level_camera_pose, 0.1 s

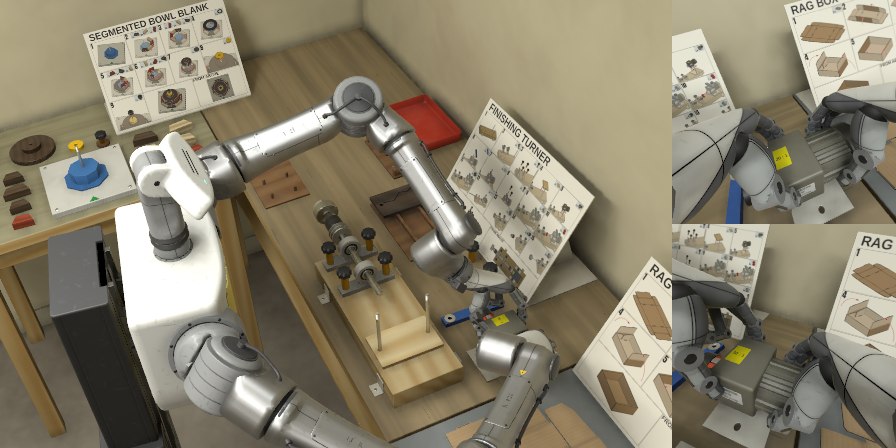R 250 1445 1176, -16 91 39, 92 0 39, 67, tips 12 9 134, 24 93 135, 7 92 135, -12 92 131. L 222 1421 1240, 13 94 -32, -93 0 -38, 73, tips 11 -7 134, 25 -97 135, 7 -97 135, -11 -45 62. Base. Camera 1492, -6 66 74, 100 9 0
R562861544484591539592500539067t500500500i500500500m500500500r500500500 L555855560513594468407500462073t500500500i500500500m500500500r500500500 B500500500

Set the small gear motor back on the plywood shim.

R562861544484591539592500539053t504547488i498473496m500484497r500493500 L556855560513594468408500462059t504452489i498525498m499524495r500499498
